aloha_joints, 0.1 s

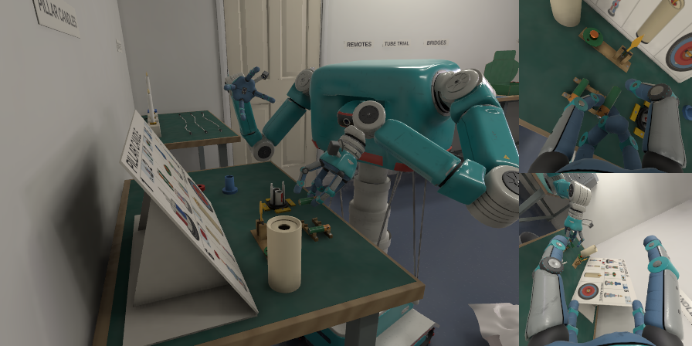R joints 31 22 16 132 88 -79 57, 409 -159 267, 35 93 -7, 90 -32 31, 126, tips 0 -73 123, 72 0 123, 0 72 123, -72 0 123. L joints 43 44 -35 131 -145 96 40, 476 183 66, 63 -14 -77, 68 -38 63, 14, tips 0 44 123, 11 0 124, 0 17 79, -11 0 124. Torso joints 345. Camera 941 646 366, -54 -77 -34, -82 58 -3
[0.751, 0.763, -0.603, 2.288, -2.537, 1.676, 0.696, 0.11, 0.000, 0.044, 0.123, 0.011, 0.000, 0.124, 0.000, 0.017, 0.079, -0.011, 0.000, 0.124, 0.539, 0.389, 0.276, 2.301, 1.533, -1.383, 0.992, 1.00, 0.000, -0.073, 0.123, 0.072, 0.000, 0.123, 0.000, 0.072, 0.123, -0.072, 0.000, 0.123, 0.345]

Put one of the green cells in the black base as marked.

[0.834, 0.804, -0.682, 2.292, -2.496, 1.641, 0.490, 0.11, 0.000, 0.044, 0.123, 0.002, 0.000, 0.120, 0.000, 0.017, 0.079, -0.002, 0.000, 0.119, 0.539, 0.390, 0.277, 2.301, 1.534, -1.383, 0.991, 1.00, 0.000, -0.073, 0.123, 0.072, 0.000, 0.123, 0.000, 0.072, 0.123, -0.072, 0.000, 0.123, 0.345]
